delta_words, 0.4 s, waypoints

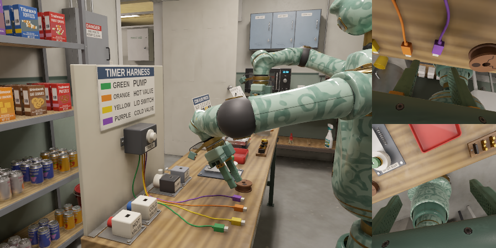R 304 184 1138, 0 100 0, 52 0 86, 110. L 153 348 815, 48 84 -26, 46 1 89, 46. Camera 1192, 0 20 98, 100 0 0

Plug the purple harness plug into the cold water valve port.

R right 0 tipaway 0 L down 4 near 1 tipaway 0
